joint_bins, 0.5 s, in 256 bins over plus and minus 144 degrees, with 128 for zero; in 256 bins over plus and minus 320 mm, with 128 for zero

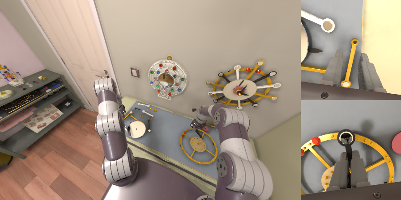R joints -8 44 26 69 -2 41 140, 533 -125 880, 0 -2 -100, 76 -65 1, 9. L joints 41 47 9 94 -1 30 -53, 387 479 880, 0 1 -100, 21 98 1, 30. Torso joints 728. Base. Camera 17 36 1607, 64 29 -71, 41 -91 0

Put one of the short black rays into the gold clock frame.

126 128 128 129 128 128 135 0 128 128 128 128 128 128 128 81 128 128 128 128
